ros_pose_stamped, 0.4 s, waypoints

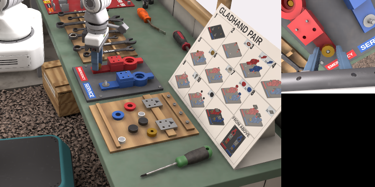R 341 -232 41, 0 0 -100, -40 -92 0, 34. Base. Camera 193 -1447 775, 20 80 -57, 98 -20 5
pose: {position: {x: 0.3407, y: -0.2324, z: 0.0409}, orientation: {x: 0.979, y: -0.203, z: 0.001, w: 0.002}}
gripper: {position: 0.0338}
base: {forward: 0.0000, left: 0.0000, turn_left: 0.000}

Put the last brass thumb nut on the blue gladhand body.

pose: {position: {x: 0.3415, y: -0.2375, z: 0.0640}, orientation: {x: 0.982, y: -0.188, z: 0.001, w: 0.001}}
base: {forward: 0.0002, left: 0.0000, turn_left: 0.000}
